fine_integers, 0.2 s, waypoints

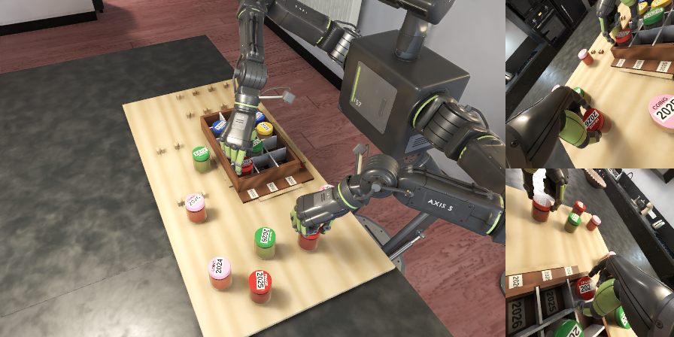R 479 1 89, 0 0 -100, 69 72 -1, 35, tips 15 12 124, 15 81 125, 6 43 73, -10 41 62, -22 40 56. L 424 252 82, 0 0 -100, -87 49 0, 25, tips 15 -18 124, 15 -73 125, 7 -44 71, -10 -40 63, -21 -39 57. Base. Camera 741 654 759, -29 -65 -70, -92 40 0
47926,84,8875,-11734,-29108,82,3511,1498,1216,12425,1544,8119,12532,637,4334,7312,-1023,4086,6224,-2204,3952,5640,42360,25197,8220,-15871,27094,-45,2543,1497,-1769,12439,1489,-7264,12534,653,-4360,7115,-1015,-3993,6307,-2118,-3925,5689,0,0,0

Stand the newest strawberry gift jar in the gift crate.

48596,-645,11527,-11735,-29112,81,3585,1514,1177,12425,1546,8280,12532,637,4352,7349,-1026,4100,6385,-2168,3963,5805,42354,25169,11542,-15883,27055,-41,1096,1598,-3618,12094,1681,-5601,12156,651,-4360,6895,-1018,-3998,6074,-2021,-3975,5494,-6,12,-2
